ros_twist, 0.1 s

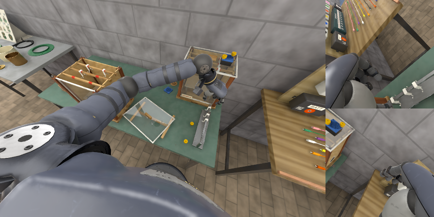R 497 -355 1274, 0 0 -100, 100 0 0, 96, tips 15 -12 123, 21 106 124, 4 106 125, -13 107 122, -28 104 102. L 522 -86 976, 18 0 -98, 5 100 1, 28, tips 15 -17 125, 15 -77 125, 7 -43 74, -10 -40 66, -21 -39 59. Base. Head 21 56. Camera 116 25 1418, 52 20 -83, 36 -93 0

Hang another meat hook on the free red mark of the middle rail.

right_twist: {linear: {x: 0.000, y: 0.000, z: 0.000}, angular: {x: 0.00, y: 0.00, z: 0.00}}
right_gripper: {position: 0.096}
right_thumb: {thumb_x: 0.000, thumb_y: 0.000, thumb_z: 0.000}
right_index: {index_x: 0.000, index_y: 0.000, index_z: 0.000}
right_middle: {middle_x: 0.000, middle_y: 0.000, middle_z: 0.000}
right_ring: {ring_x: 0.000, ring_y: 0.000, ring_z: 0.000}
right_little: {little_x: 0.000, little_y: 0.000, little_z: 0.000}
left_twist: {linear: {x: 0.024, y: -0.074, z: -0.227}, angular: {x: -0.01, y: -0.23, z: 0.00}}
left_gripper: {position: 0.028}
left_thumb: {thumb_x: 0.000, thumb_y: 0.000, thumb_z: 0.000}
left_index: {index_x: 0.000, index_y: 0.000, index_z: 0.000}
left_middle: {middle_x: 0.000, middle_y: 0.000, middle_z: 0.000}
left_ring: {ring_x: 0.000, ring_y: 0.000, ring_z: 0.000}
left_little: {little_x: 0.000, little_y: 0.000, little_z: 0.000}
cmd_vel: {linear: {x: 0.000, y: 0.000}, angular: {z: 0.00}}
head: {pan: 0.00, tilt: 0.00}
